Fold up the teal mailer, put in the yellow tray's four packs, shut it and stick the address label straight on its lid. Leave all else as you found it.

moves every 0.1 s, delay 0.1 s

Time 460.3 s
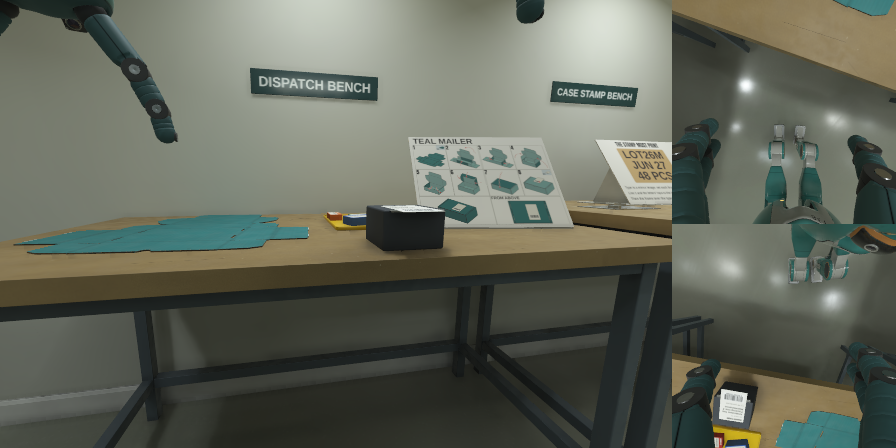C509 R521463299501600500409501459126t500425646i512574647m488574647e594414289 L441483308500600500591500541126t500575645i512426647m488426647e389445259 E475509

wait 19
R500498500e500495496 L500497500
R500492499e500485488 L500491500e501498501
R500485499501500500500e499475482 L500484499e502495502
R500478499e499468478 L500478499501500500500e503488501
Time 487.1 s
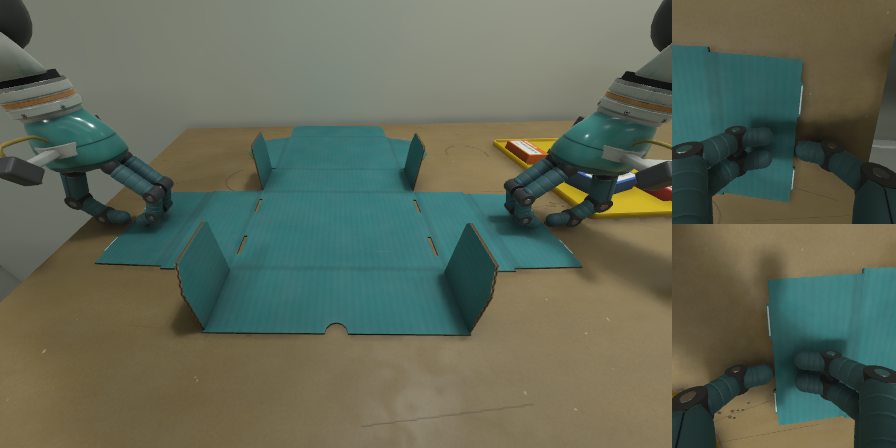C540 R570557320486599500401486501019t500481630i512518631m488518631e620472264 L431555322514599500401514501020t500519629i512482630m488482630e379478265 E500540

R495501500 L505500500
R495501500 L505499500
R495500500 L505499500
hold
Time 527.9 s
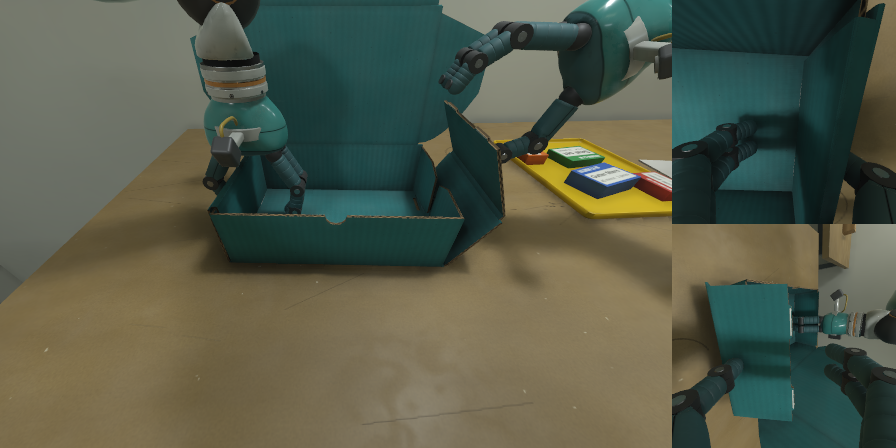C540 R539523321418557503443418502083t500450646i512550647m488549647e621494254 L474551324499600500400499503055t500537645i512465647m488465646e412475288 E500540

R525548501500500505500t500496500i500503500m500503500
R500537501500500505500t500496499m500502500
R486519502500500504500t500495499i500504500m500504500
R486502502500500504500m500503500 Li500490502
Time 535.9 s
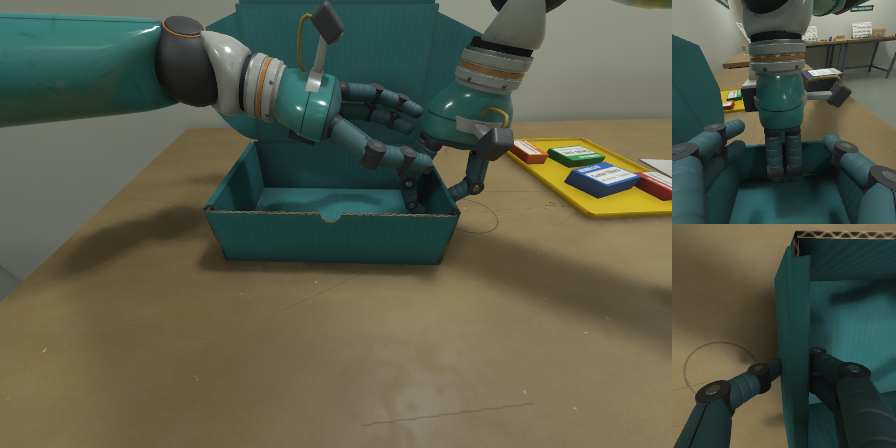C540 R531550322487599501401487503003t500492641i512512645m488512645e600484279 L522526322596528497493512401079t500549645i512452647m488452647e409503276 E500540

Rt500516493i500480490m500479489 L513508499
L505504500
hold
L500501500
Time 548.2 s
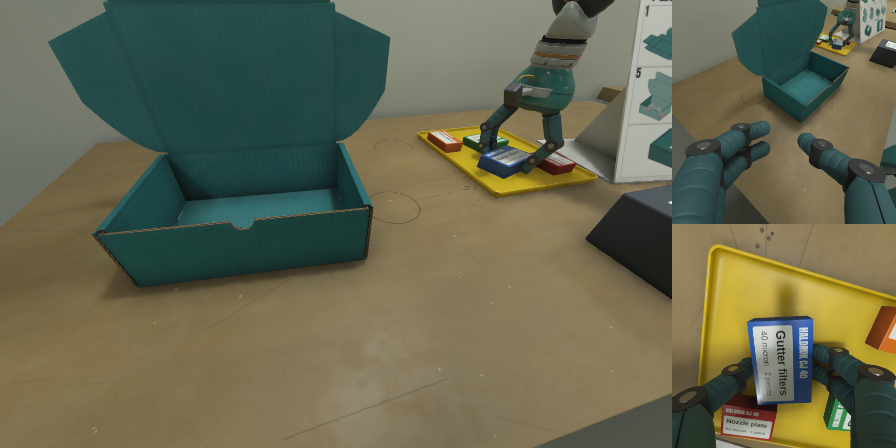C540 R580552362500600500447500585052t500464645i512533647m488533647e614469300 L412508274552558563577500436027t500523645i512478646m488478646e376451167 E474540

R500487500t500512498
R500475500t500512498i500491499m500491499
R500468500e504481497
R499467499
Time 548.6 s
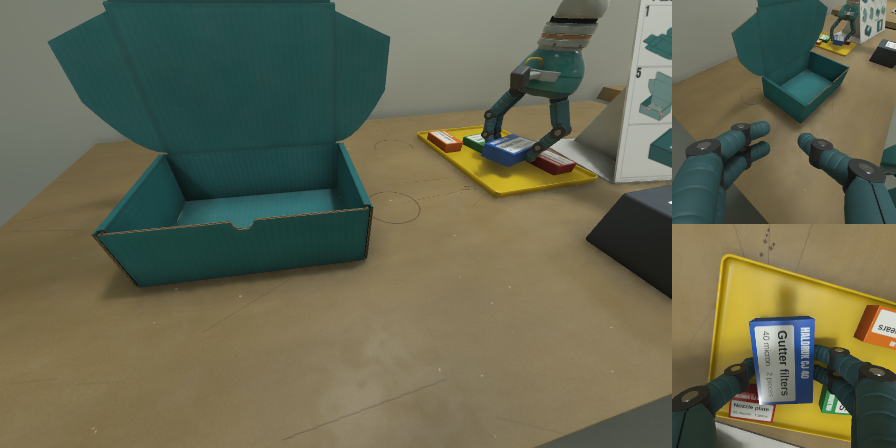C540 R580545362500600500447500585050t500467645i512533647m488533646e615466300 L412508274552558563577500436027t500523645i512478646m488478646e376451167 E474540

R492470495500497500500
R483475489500493500500
R464478477500487500500
R445478467500480500500
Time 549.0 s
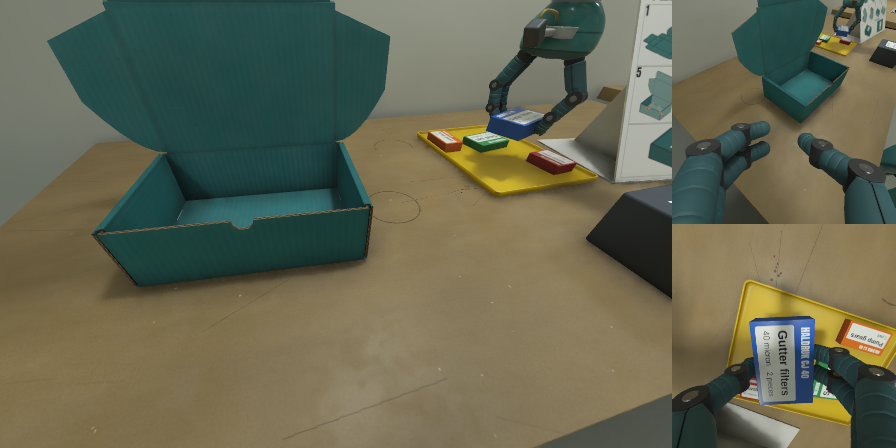C540 R575533359500600500441500581049t500467645i512533647m488533647e617459299 L412508274552558563577500436027t500523645i512478646m488478646e376451167 E474540

R429481459499474500500
R421484455499472500500e475507521
R420488456499472500500e466511526
R422492458500472500500e456515529
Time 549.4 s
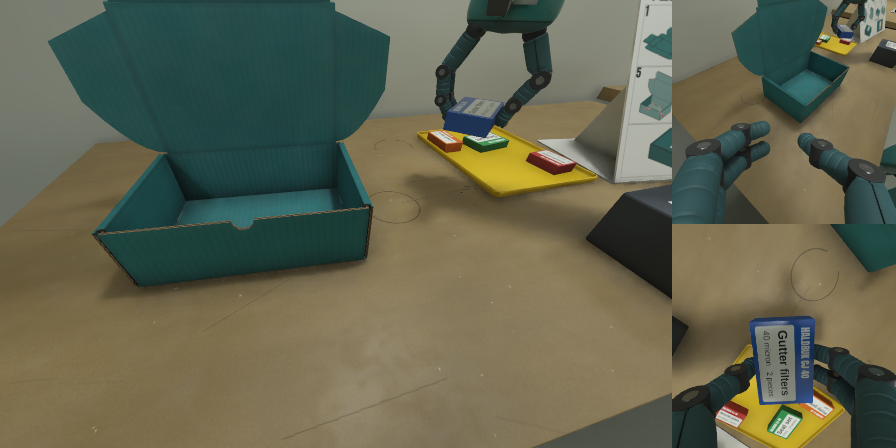C540 R544525341500600500415500553049t500467645i512533647m488533647e611460303 L412508274552558563577500436027t500523645i512478646m488478646e376451167 E474540

R424497463500473500500e447519529
R424501466499474500500e438519528
R424503469499474500500e432516523
R427505471500474500500
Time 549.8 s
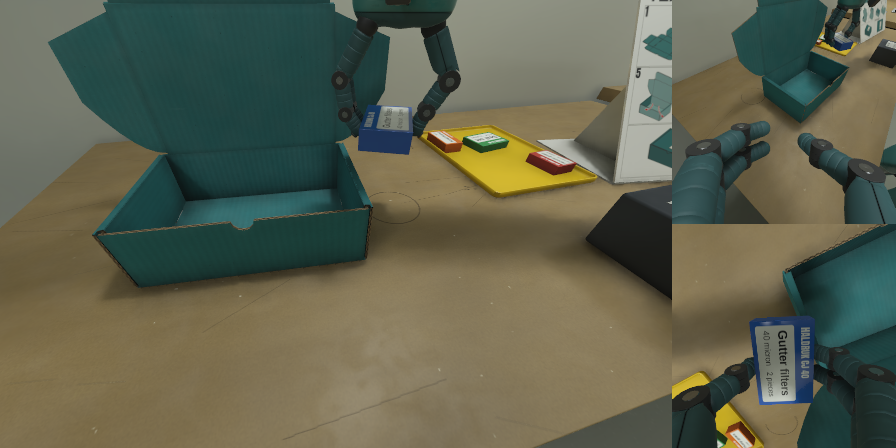C540 R511524325501600500401501515049t500467645i512533647m488533647e588467316 L412508274552558563577500436027t500523645i512478646m488478646e376451167 E474540

R437503476500477501500
R451504482500483501500
R472502490500490501500
R491501497
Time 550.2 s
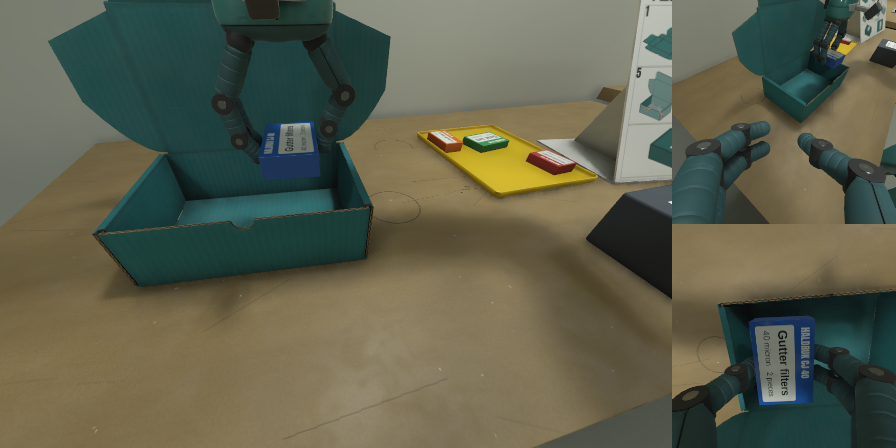C540 R486526316500600500401500485049t500467645i512533647m488533647e562472321 L412508274552558563577500436027t500523645i512478646m488478646e376451167 E474540

hold
hold
hold
hold
R500519499
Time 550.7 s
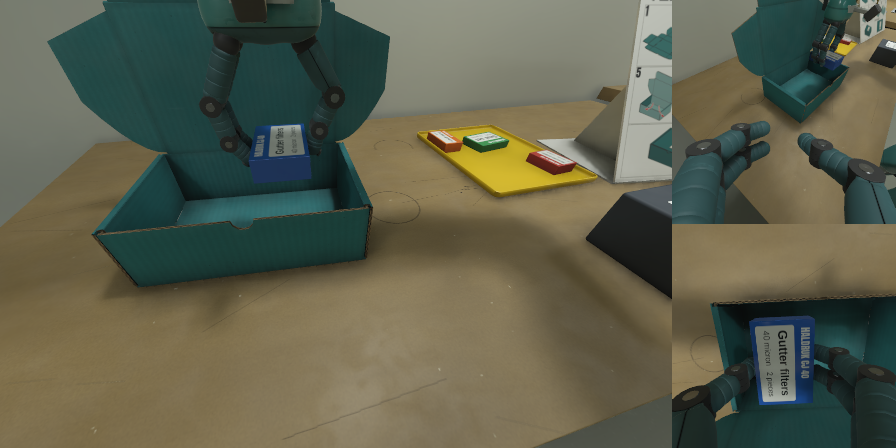C540 R485526316500600500401500484049t500467645i512533647m488533647e560472321 L412508274552558563577500436027t500523645i512478646m488478646e376451167 E474540

R500538499
R501547499
R500543500500501500500
R500535499
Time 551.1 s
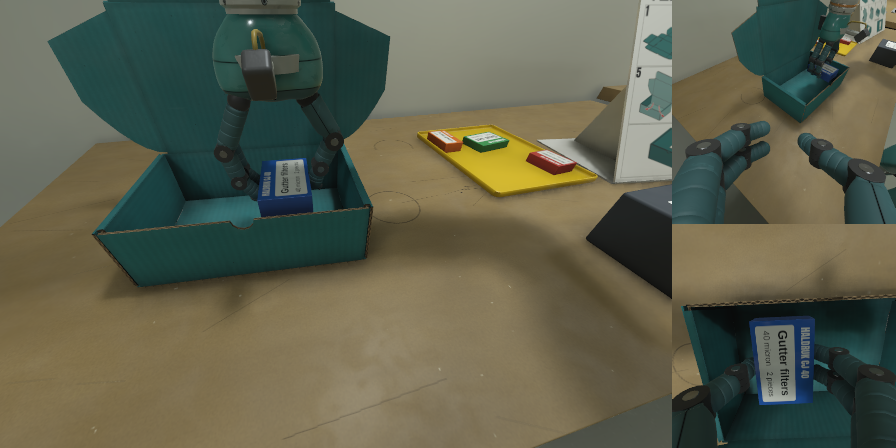C540 R485539316500600500401500484049t500467645i512533647m488533647e560479319 L412508274552558563577500436027t500523645i512478646m488478646e376451167 E474540

R500525499
R501516500
R500510500t500508499i500493499m500493499
R500505500t500503500i500498500m500498500
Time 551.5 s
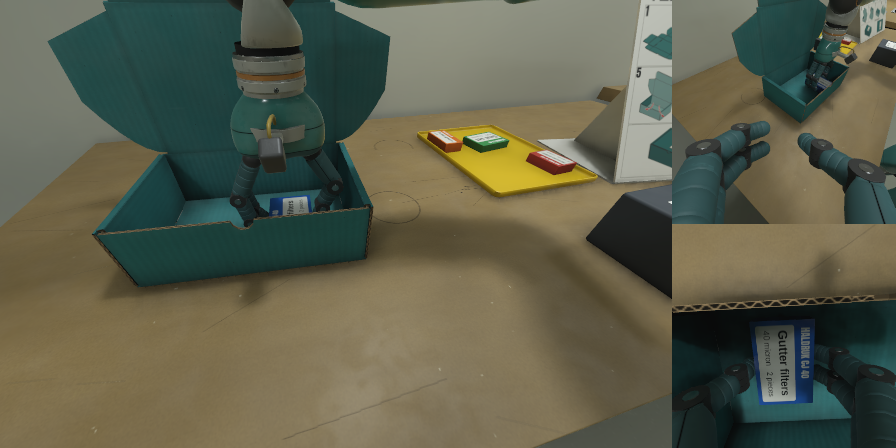C540 R486551315500600500401500485049t500467645i512533647m488533647e560485318 L412508274552558563577500436027t500523645i512478646m488478646e376451167 E474540

Rt500499500i500501500m500501500
Rt500498500i500502500m500502500
R500500500t500497500i500503500m500503500
Rt500496500i500504500m500504500
